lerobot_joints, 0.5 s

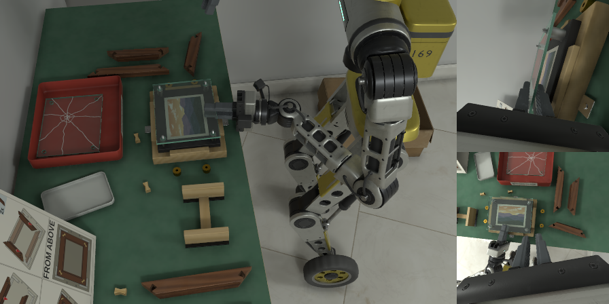R joints 119 36 -93 113 -81 80 -127, 425 -69 1129, 35 17 -92, 43 -90 0, 13. L joints -9 17 -43 119 -73 -45 -15, 425 82 918, 100 -4 0, 0 0 -100, 14. Torso joints 417. Base. Camera 373 918 1834, 0 -61 -80, -100 0 0
{"right_j1.pos": 119.3, "right_j2.pos": 35.6, "right_j3.pos": -93.1, "right_j4.pos": 112.9, "right_j5.pos": -81.0, "right_j6.pos": 79.6, "right_j7.pos": -126.6, "right_grip.pos": 12, "left_j1.pos": -9.1, "left_j2.pos": 17.1, "left_j3.pos": -43.0, "left_j4.pos": 119.2, "left_j5.pos": -73.3, "left_j6.pos": -45.2, "left_j7.pos": -14.9, "left_grip.pos": 13, "t1.pos": 416.9, "forward.pos": 0.0, "left.pos": 0.0, "turn_left.pos": 0.0}

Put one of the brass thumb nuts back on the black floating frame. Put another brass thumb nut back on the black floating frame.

{"right_j1.pos": 119.2, "right_j2.pos": 35.3, "right_j3.pos": -93.5, "right_j4.pos": 112.7, "right_j5.pos": -81.3, "right_j6.pos": 79.7, "right_j7.pos": -125.4, "right_grip.pos": 12, "left_j1.pos": -2.4, "left_j2.pos": 24.3, "left_j3.pos": -52.6, "left_j4.pos": 120.1, "left_j5.pos": -71.6, "left_j6.pos": -55.7, "left_j7.pos": -10.4, "left_grip.pos": 13, "t1.pos": 417.3, "forward.pos": -0.2, "left.pos": 0.0, "turn_left.pos": 0.0}
